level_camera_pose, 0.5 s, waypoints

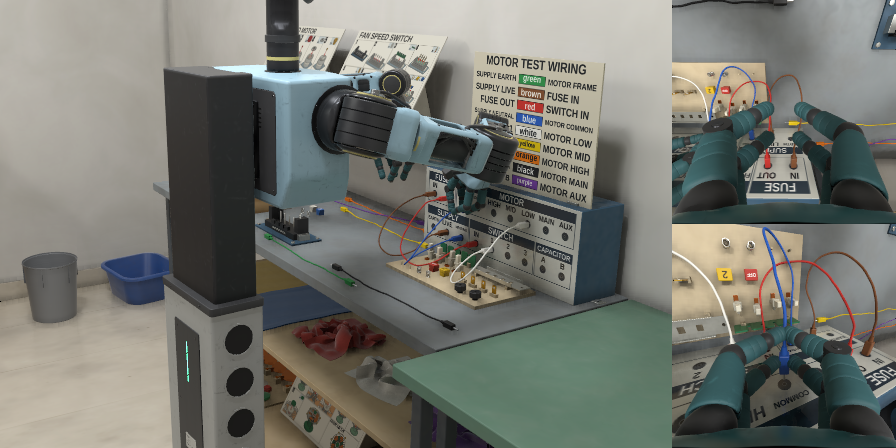R 297 484 1846, -20 91 36, -48 -41 77, 0, tips 18 -4 129, 19 5 130, -19 11 131, -19 -11 131. L 142 420 1929, 0 100 0, -51 0 86, 19, tips 18 18 131, 19 -18 131, -19 -18 131, -19 17 131. Base. Camera 1437, 0 27 96, 100 -1 0
R574621711480591536452459577000t500500500i500500500m500500500r500500500 L535605732500600500449500586019t500500500i500500500m500500500r500500500 B500500500

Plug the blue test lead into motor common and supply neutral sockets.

R576621713479591535452460578000t500522486i500466473m500462473r500538473 L535605732500600500449500586020i500500499
